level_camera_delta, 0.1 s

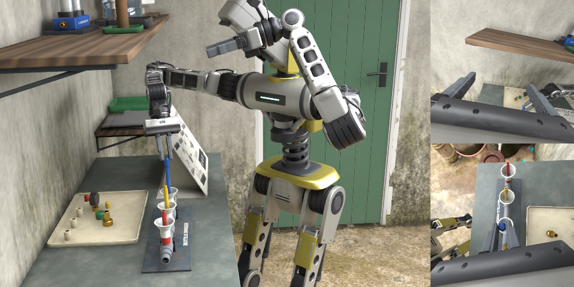R -171 498 1381, 13 88 -45, -96 0 -29, 16. L -14 148 1177, -96 28 -3, -2 5 100, 110. Base. Camera 1529, -1 32 95, 100 3 0

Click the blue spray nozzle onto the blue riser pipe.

R500504500501500500484 L500500500 B500500500
